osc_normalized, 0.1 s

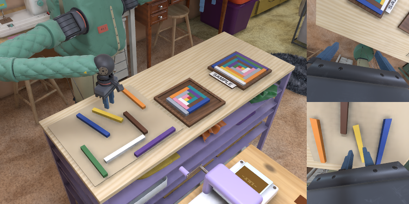R 608 -438 86, 1 0 -100, 22 -98 0, 29. L 629 301 291, 0 0 -100, 0 -100 0, 110. Camera 1384 -1063 983, -47 57 -67, 77 64 0

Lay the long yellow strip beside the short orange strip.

[-0.017, -0.020, -0.013, 0.000, 0.000, 0.000, 0.47, 0.003, 0.000, -0.002, 0.000, 0.000, 0.000, -1.00]
